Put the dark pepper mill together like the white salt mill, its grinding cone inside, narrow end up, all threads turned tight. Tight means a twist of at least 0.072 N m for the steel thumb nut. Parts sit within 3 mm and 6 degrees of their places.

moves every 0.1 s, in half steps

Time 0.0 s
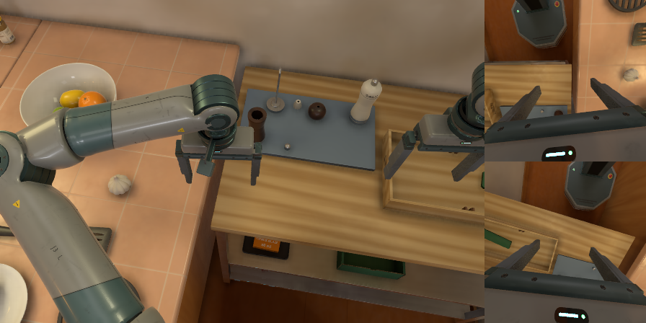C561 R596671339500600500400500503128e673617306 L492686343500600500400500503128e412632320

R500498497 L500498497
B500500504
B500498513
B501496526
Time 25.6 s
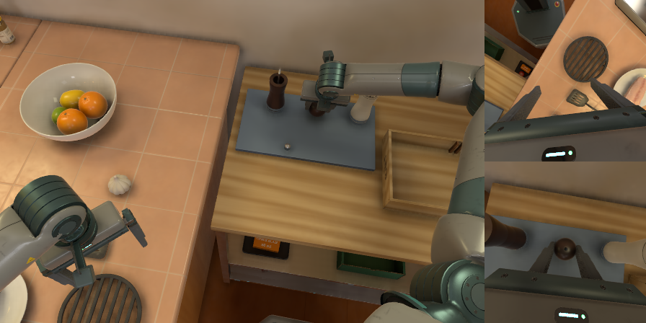C561 R563734431507592539599500484053e633647373 L440686298500600500418500443128e388632232

R496394498500488500500
R490380500500476500500
R481378501500466500500
R469382505500460500500
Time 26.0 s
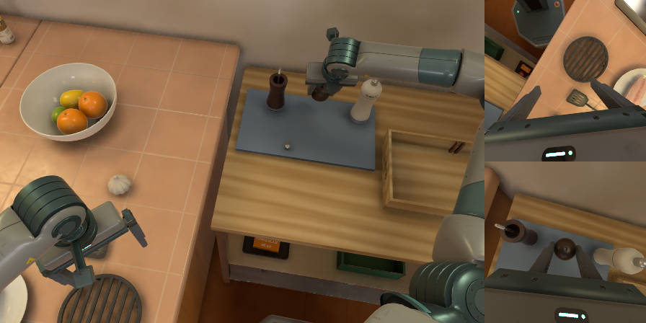C561 R561715432501592539600500498053e637641370 L440686297500600500418500443128e388632232

R454394508500456500500e490460500
R442404511500456500500
R427416514500456500500
R417426517500456500500
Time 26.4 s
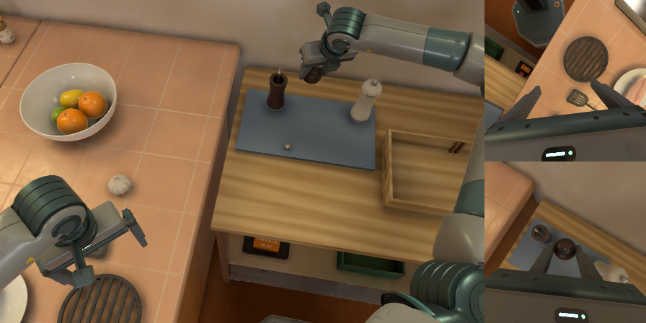C561 R551699434491592537597500524053e635635370 L440686298500600500418500443128e388632232

R405436518500456500500
R399446519501458502500
R405472518503466500500
R421494516503474500500
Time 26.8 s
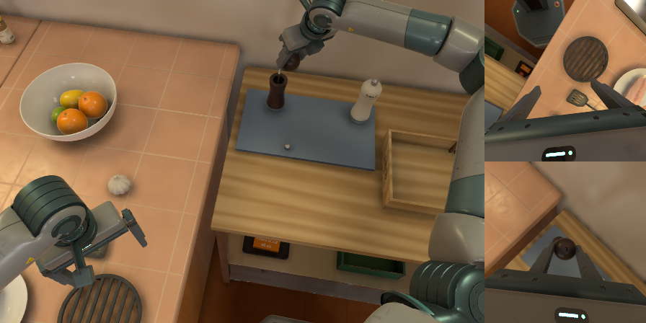C561 R534692438482592534589500546053e623631374 L440686298500600500418500443128e388632232

R451514507501484502500
R478518503501492502500
R494514499
R500508497
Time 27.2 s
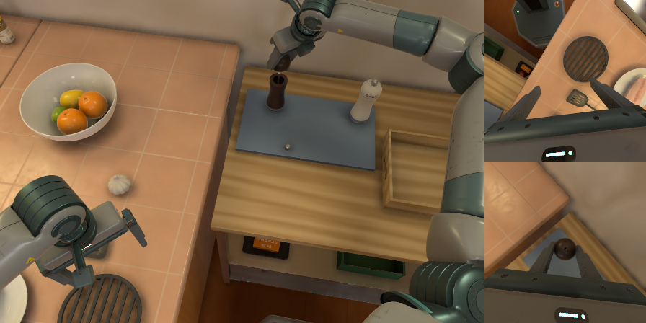C561 R530695439480592534586500551053e619632376 L440686298500600500418500443128e388632232

R500504497
hold
hold
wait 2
R502498496
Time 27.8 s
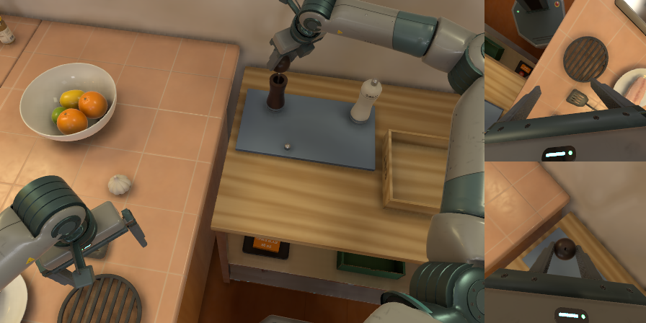C561 R530695439480592534586500551053e619633376 L440686297500600500418500443128e388632232

R502500496
R502504496
R502508496
R502510496
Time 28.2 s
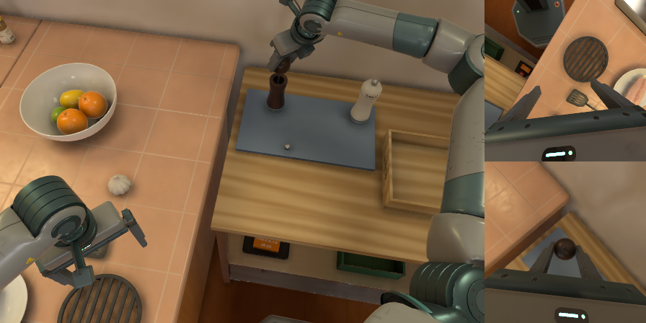C561 R530697439480592534586500551053e619633376 L440686297500600500418500443128e388632232

R500510497
hold
hold
R500498497
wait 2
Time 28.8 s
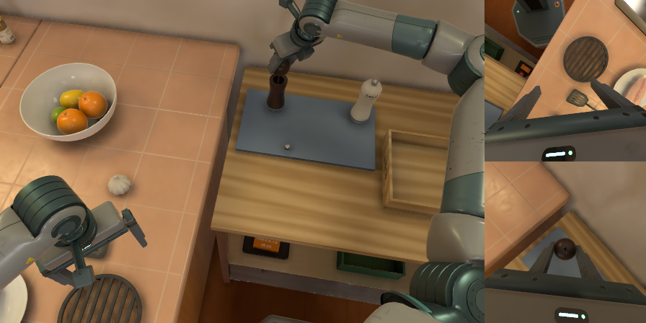C561 R530698439480592534586500551053e619634376 L440686297500600500418500443128e388632232

R500510497e490496502
R500524497e492504503
R500540497
R500550497
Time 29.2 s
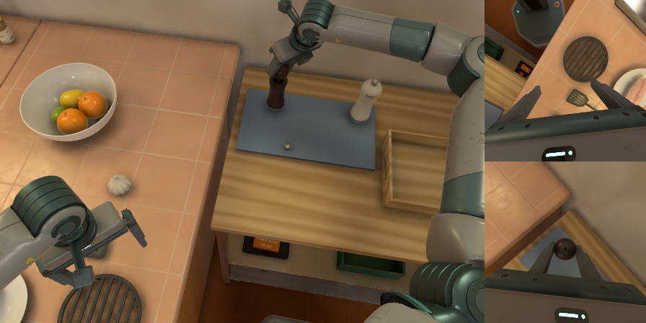C561 R530703439480592534586500551053e619634376 L440686297500600500418500443128e388632232

R500548497
R500538497
R500522497
R502512496
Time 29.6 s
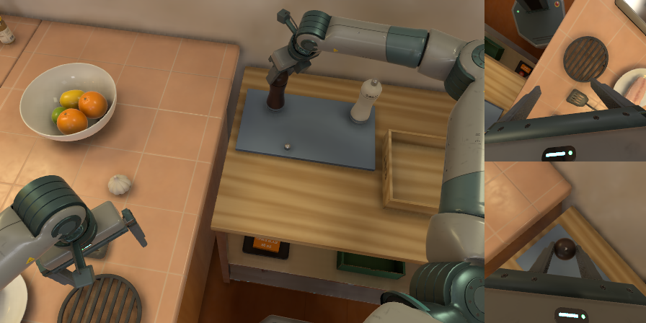C561 R530709439480592534586500551053e619638377 L440686298500600500418500443128e388632232

hold
R500500497
hold
hold
R500500497500500500519
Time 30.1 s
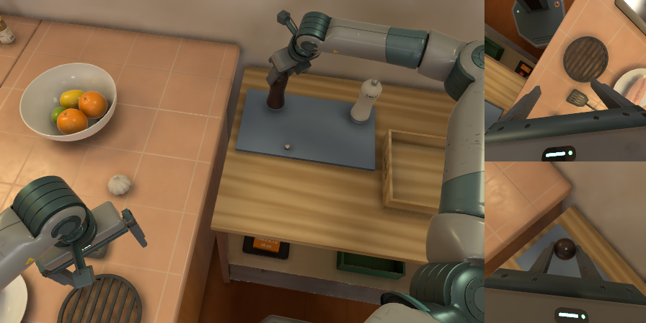C561 R530710439480592534586500551053e619638377 L440686297500600500418500443128e388632232

hold
hold
hold
R500488497
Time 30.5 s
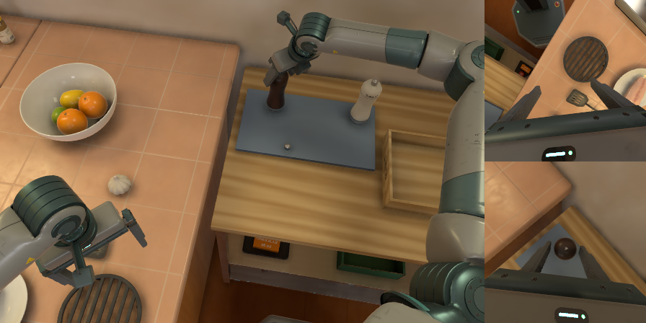C561 R530710439480592534586500551072e619638377 L440686298500600500418500443128e388632232

R500476497
R500454493497490500500
R501430480495470496500
R505428458493444493500
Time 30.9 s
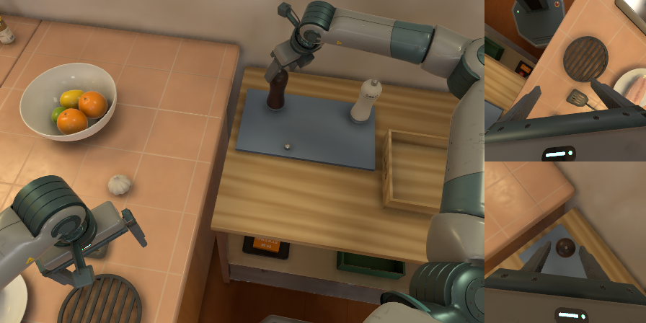C561 R530702437478593530581500559072e620636376 L440686298500600500418500443128e388632232

R507444429490422490500
R511476412488406486466e515494494
R512504406489398484500
R515524409490396482500
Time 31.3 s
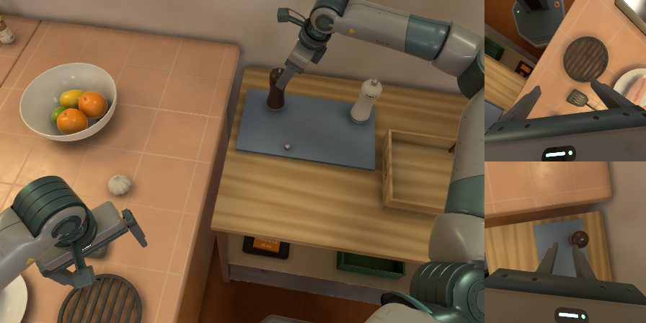C561 R532699423475596511538499592038e624635375 L440686297500600500418500443128e388632232

R517536413493396480500
R518540417496396481500
R517546423500396478500e481512508
R517552430503396481500e475510510
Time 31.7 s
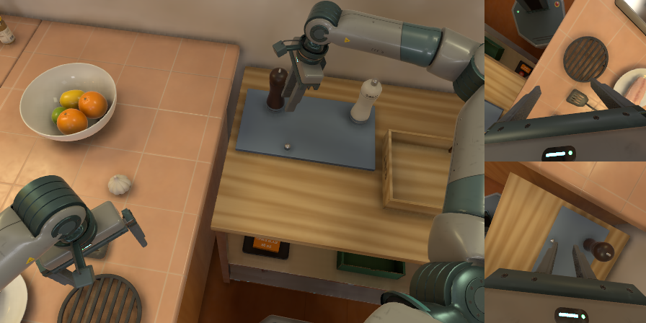C561 R535706409484599497477499597038e624637375 L440686298500600500418500443128e388632232

R517560434506394481500
R517570444509396481500
R516578453510396483500
R512588465511412488500
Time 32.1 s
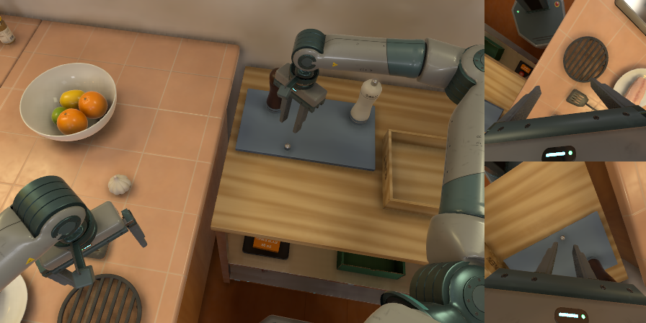C561 R538719400497600497425500566038e621640377 L440686297500600500418500443128e388632232

R507594475507438493500e484534509
R502586486505468497500
R503564493
R502540496
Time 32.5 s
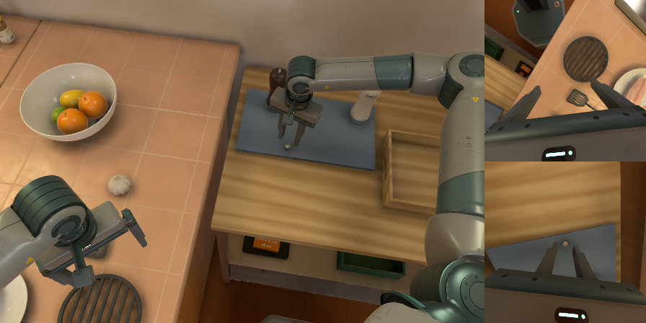C561 R538733398500600499413501549038e619646378 L440686298500600500418500443128e388632232

R500522497
R500508497500500500500
hold
hold
R500506500
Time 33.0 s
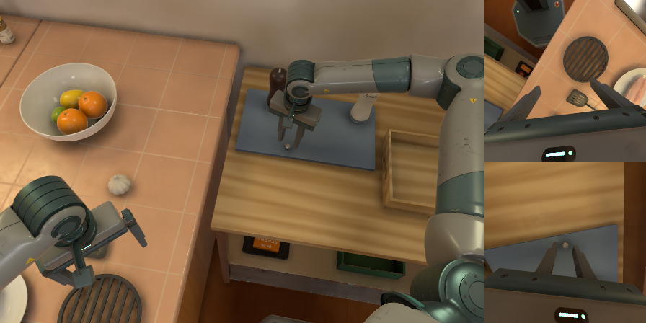C561 R538735398500600499413501549038e619647378 L440686297500600500418500443128e388632232

R501516502
R501528502
R501534502501500502500
R500530500
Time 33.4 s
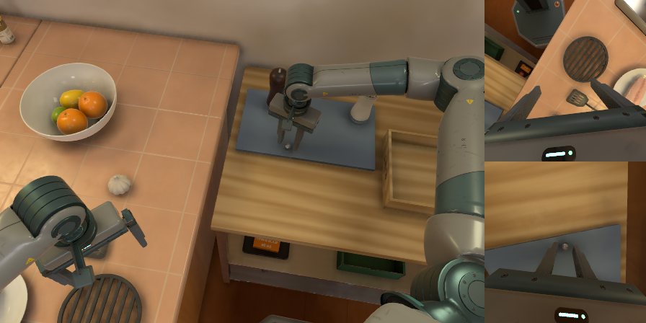C561 R538739399500600499413501549038e618649378 L440686297500600500418500443128e388632232

R502522499
R502512499
R502506499
hold
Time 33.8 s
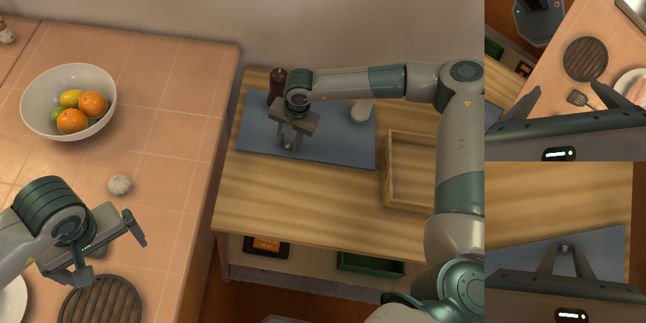C561 R539742399500600500413500549038e618651378 L440686297500600500418500443128e388632232

hold
hold
R499498498500500500462
hold
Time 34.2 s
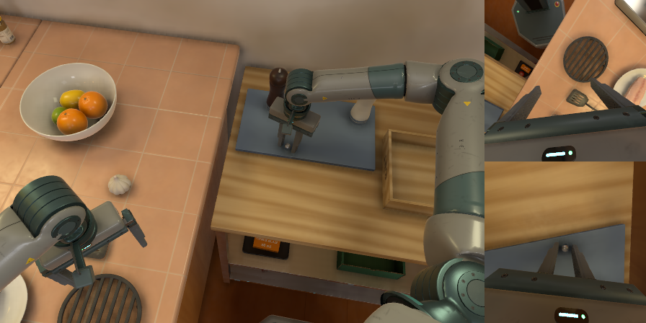C561 R539742399500600500413500549019e618651378 L440686297500600500418500443128e388632232

hold
R500498497
R500496497
R500484497502500499500
R500470497
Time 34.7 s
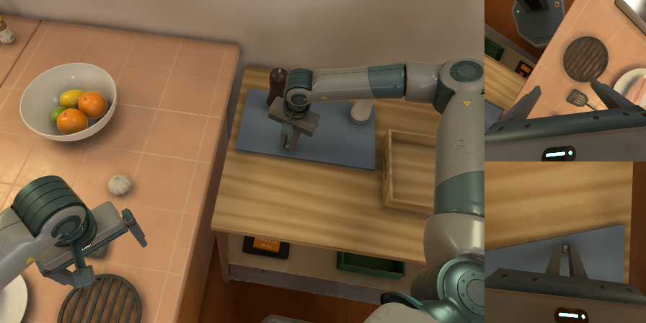C561 R539741399500600500413500549017e618651378 L440686298500600500418500443128e388632232

R498442501502494499500
R499422506500486500500e499464498
R498408514500474500500e496456498
R494408523500464500500
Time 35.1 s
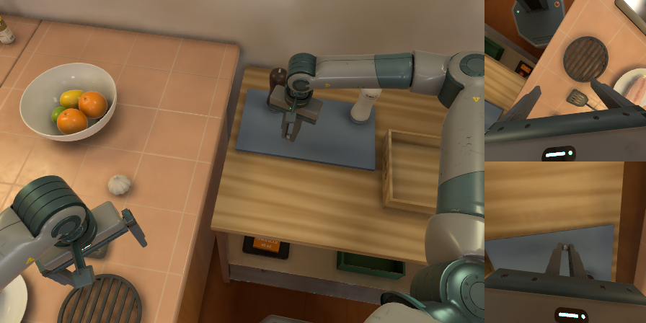C561 R538729401500600500408500540017e619645378 L440686297500600500418500443128e388632232

R493412532500458500500
R490420538499456498500
R489428544502456499500
R487434548502456499500
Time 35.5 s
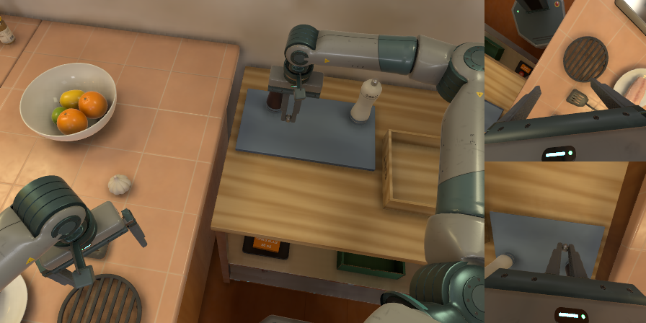C561 R536715408500600500401500515017e617640378 L440686298500600500418500443128e388632232

R488438550502454499500
R489440554500454500500
R488444557500454500500
R487448558500456500500
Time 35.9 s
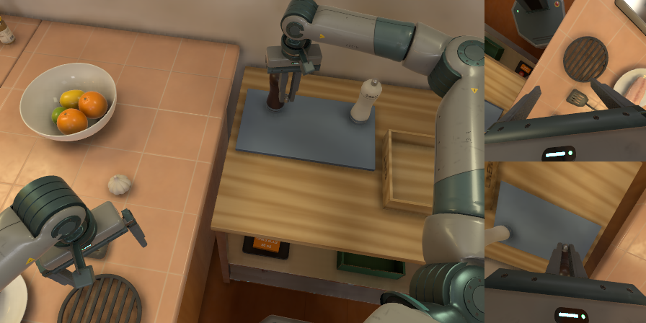C561 R534706418500600499401500488017e611637379 L440686297500600500418500443128e388632232

R485448559502456499500
R485446562503456500500
R487446565503456500500
R486448568503456500500e433480505
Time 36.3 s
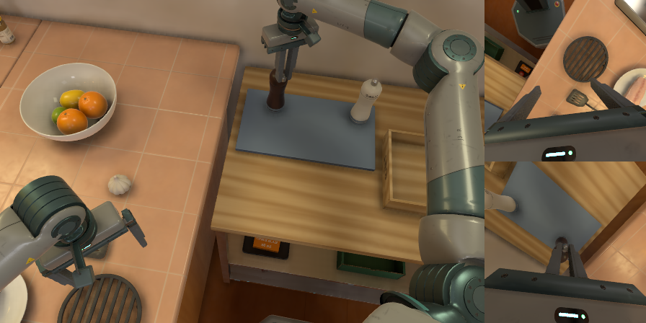C561 R532698427500600500406500465017e603634380 L440686297500600500418500443128e388632232

R485462569502460499500
R485478566502466499500
R490500546502478499500
R494512523
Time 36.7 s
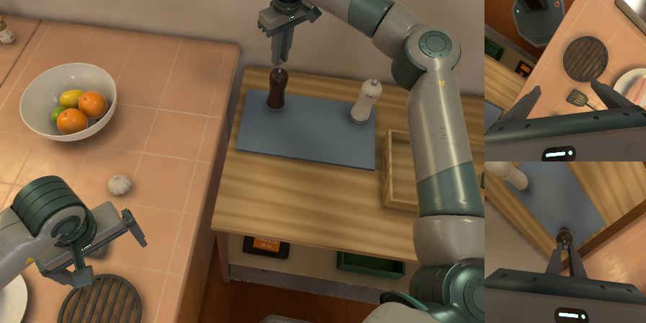C561 R529694439500600499416500446017e592633380 L439686298500600500418500443128e388632232

R499516506
R500510497
R502504496
hold
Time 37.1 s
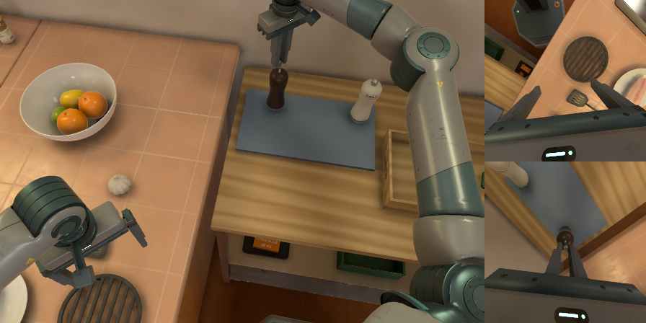C561 R529696439500600500416500445017e591634381 L440686297500600500418500443128e388632232

hold
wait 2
R502500496
R504502492
R506506491
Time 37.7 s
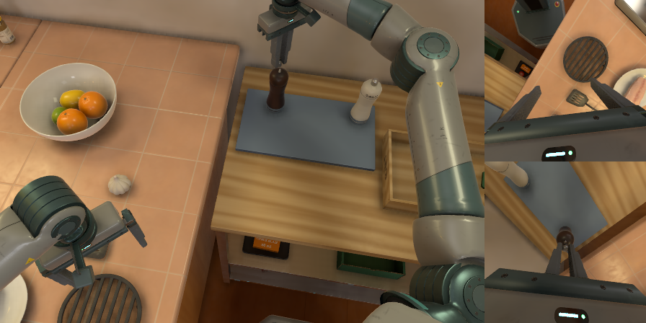C561 R530696439500600500416500445017e592634381 L440686297500600500418500443128e388632232

R508506490
R509508491
R507510493
R504510495
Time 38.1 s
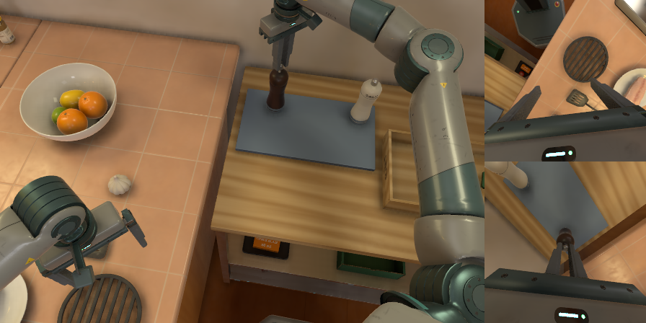C561 R531698438500600500416500445017e594635381 L440686297500600500418500443128e388632232

R500512497
R499512498
R500510497
hold
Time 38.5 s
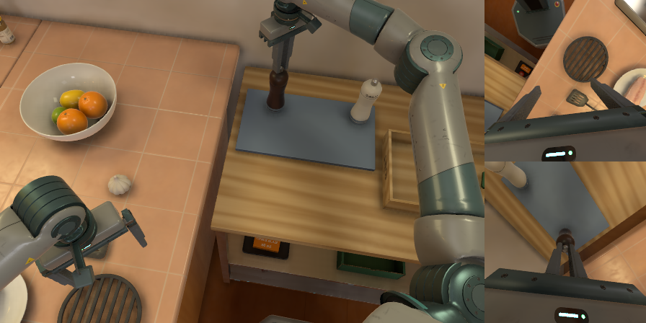C561 R531701438500600500416500445017e594636381 L440686297500600500418500443128e388632232

hold
hold
hold
R500498497500544500500
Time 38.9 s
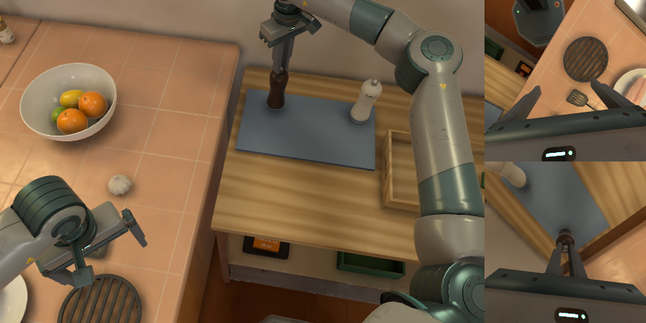C561 R531701438500600500416500446017e595636381 L440686297500600500418500443128e388632232

R500500497500588500500
R500502497501622502500
R500504497501632502500e493494500
R500506497501634502500
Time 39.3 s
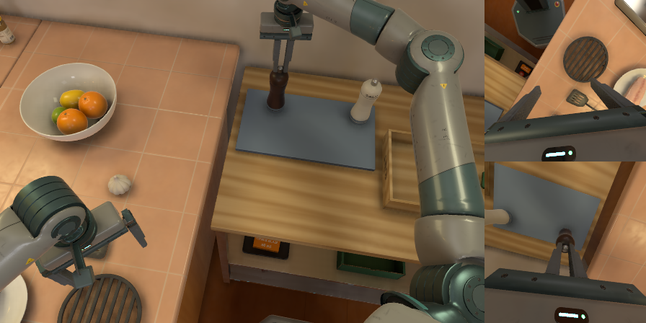C561 R531701438500600500401500512017e595636381 L440686297500600500418500443128e388632232

R500508497500634500500
R500508497500636500500
R500508497500636500500
R502508496500636500500
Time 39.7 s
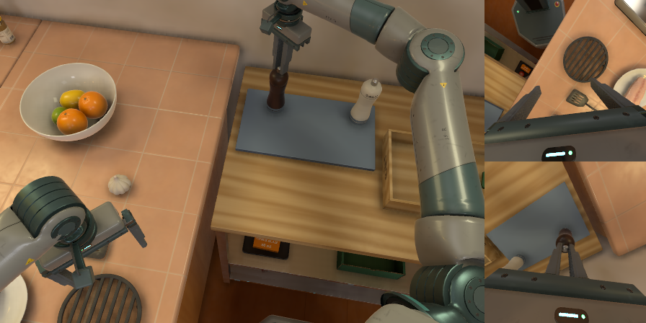C561 R531701438500600500440500580017e594634381 L440686297500600500418500443128e388632232

R502508496501634502500e496496501
R502508496501634502500e496496501
R502508496500636500500e492494499
R500508497500636500500e492498499
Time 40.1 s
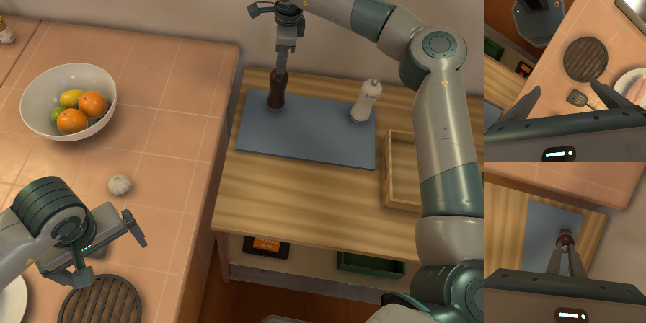C561 R531701438500600501516499599017e595633380 L440686297500600500418500443128e388632232

R500508497500636500500e490498500
R500508497500636500500e492498499
R500508497500636500500e491492497
R500508497500636500500
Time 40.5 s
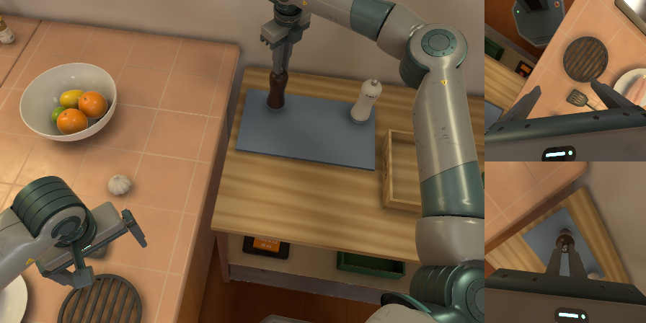C561 R531701438500600501583499556017e594631380 L440686297500600500418500443128e388632232

R500508497501634502500
R500508497501634502500
R500508497500630500500
R502508499498606501500
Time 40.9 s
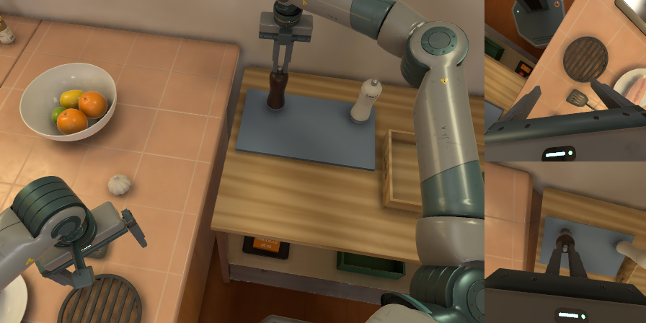C561 R531701438501600501598500481017e594629380 L440686297500600500418500443128e388632232

R500508497498578501500
R500508497500556500500
R500506497500548500500
R500506497500544500500
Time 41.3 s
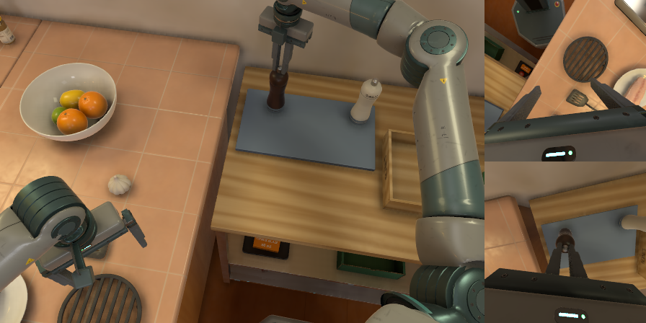C561 R531701438501600501585500448017e593629380 L440686297500600500418500443128e388632232

R500508497500550500500
R500506497500574500500e489494498
R500506497501602502500
R500504497501624502500
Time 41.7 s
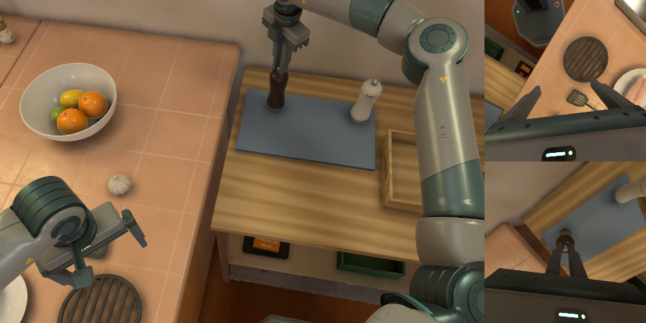C561 R531701438500600501552500415017e593627379 L440686297500600500418500443128e388632232

R500504497501632502500
R502502499498634501500
R502500499498628501510
R502500499500592500509
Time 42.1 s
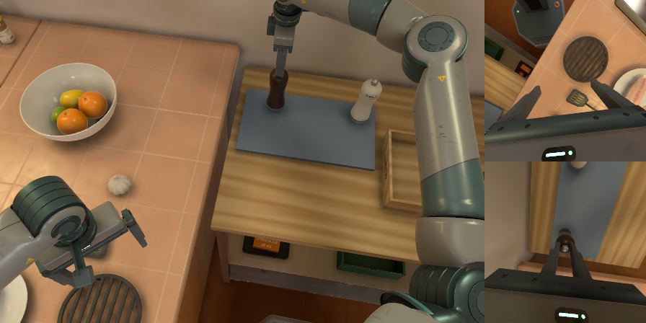C561 R531702438501600500478500402027e592626379 L440686298500600500418500443128e388632232

R500496497501542502500
R502496496500472500500
R502496496500416500500e494508502
R500498497500380500500
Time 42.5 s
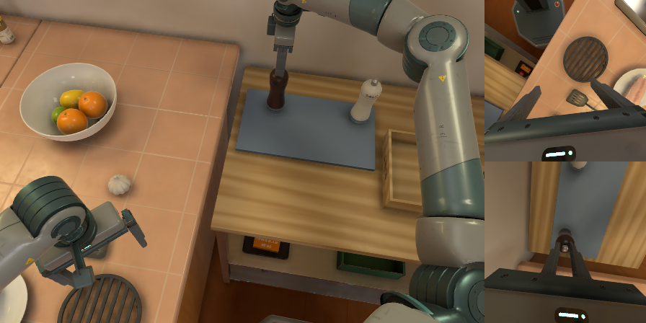C561 R531701438500600500496500400026e592625379 L440686297500600500418500443128e388632232

R500498497500366500500
R500498497500364500500
R502496499500364500500
R500496497500364500500
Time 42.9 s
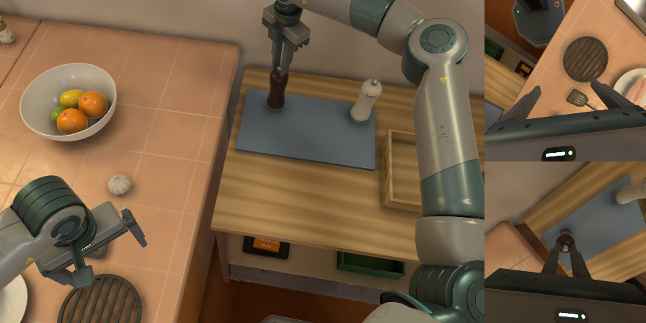C561 R531701438500600500569500428026e593628379 L440686297500600500418500443128e388632232

R502498496500364500500e493512505
R500498497500364500500
R502496499502364499500
R502498499502364499500
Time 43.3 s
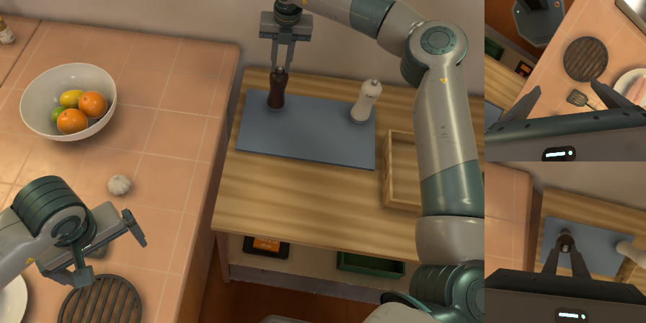C561 R531701438500600500600500501026e594629380 L440686297500600500418500443128e388632232

R500498497500362500500
R502500496500364500500
R500498497500364500500
R500498497500364500500e491506501
